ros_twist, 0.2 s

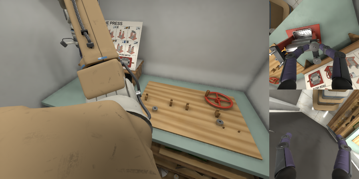R 347 -216 298, 0 0 -100, 0 100 0, 126, tips 0 -74 146, 0 74 147. L -111 724 205, 0 0 -100, -44 90 0, 26, tips 0 22 146, 0 -20 147. Base. Head 80 36. Camera 44 88 479, 14 79 -59, 99 -17 0

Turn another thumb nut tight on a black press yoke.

right_twist: {linear: {x: 0.000, y: 0.000, z: 0.000}, angular: {x: 0.00, y: 0.00, z: 0.00}}
right_gripper: {position: 0.126}
right_thumb: {thumb_x: 0.000, thumb_y: 0.000, thumb_z: 0.000}
right_index: {index_x: 0.000, index_y: 0.000, index_z: 0.000}
left_twist: {linear: {x: 0.000, y: 0.000, z: 0.000}, angular: {x: 0.00, y: 0.00, z: -0.05}}
left_gripper: {position: 0.009}
left_thumb: {thumb_x: 0.000, thumb_y: -0.044, thumb_z: -0.016}
left_index: {index_x: 0.000, index_y: 0.063, index_z: -0.025}
cmd_vel: {linear: {x: 0.000, y: 0.000}, angular: {z: 0.00}}
head: {pan: 0.00, tilt: 0.00}
